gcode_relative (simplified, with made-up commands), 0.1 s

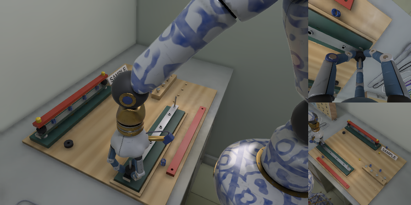R 432 179 68, 0 0 -100, 2 100 0, 22, tips 0 -19 146, 17 10 146, -16 10 146. Base. Camera 245 485 564, 32 -73 -61, -89 -44 6

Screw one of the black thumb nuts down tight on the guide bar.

G91 G1 X0.0 Y-0.4 Z-0.1 A0.0 B0.0 C-11.9 S7.5
